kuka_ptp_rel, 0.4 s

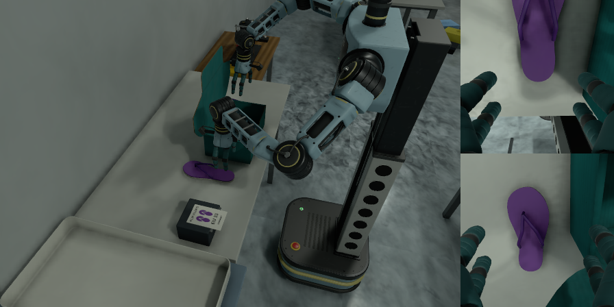R joints 99 40 -125 90 -84 59 144, 516 -223 907, 4 0 -100, 12 99 0, 105, tips 19 -61 131, 19 60 131, -19 60 131, -19 -61 131. L joints 34 43 -45 99 -126 95 -52, 462 231 875, -1 -3 -100, -1 -100 3, 81, tips 19 49 131, 19 -49 131, -19 -49 131, -19 49 131. Torso joints 764. Base. Camera 192 1078 1709, 21 -71 -68, -96 -28 -1

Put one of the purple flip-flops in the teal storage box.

R: PTP_REL {A1 -3.03, A2 0.03, A3 0.30, A4 -2.44, A5 -1.02, A6 -1.51, A7 -1.07}
R: GRIP(105.4)
L: PTP_REL {A1 -0.07, A2 -0.01, A3 -0.04, A4 0.10, A5 -0.21, A6 -0.08, A7 0.12}
L: GRIP(81.8)
SET_torso({t1 -0.9})
